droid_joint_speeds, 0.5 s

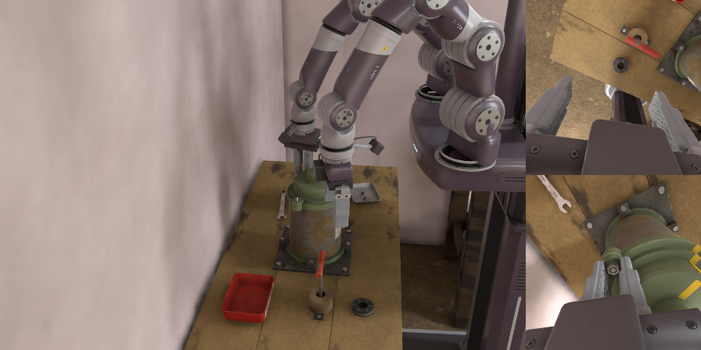R joints -21 32 31 88 0 28 130, 434 -44 968, -1 0 -100, -94 33 1, 18. L joints 25 8 27 113 0 32 -13, 346 320 1073, -1 0 -100, 21 -98 0, 94. Torso joints 818. Base. Camera 355 1351 1728, 12 -87 -48, -99 -11 -5

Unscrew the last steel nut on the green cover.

[0.00, 0.00, 0.00, 0.00, 0.00, 0.00, -1.64, 1.00, 0.00, 0.00, 0.00, 0.00, 0.00, 0.00, 0.00, 0.00, 0.000, 0.000, 0.000, 0.000]
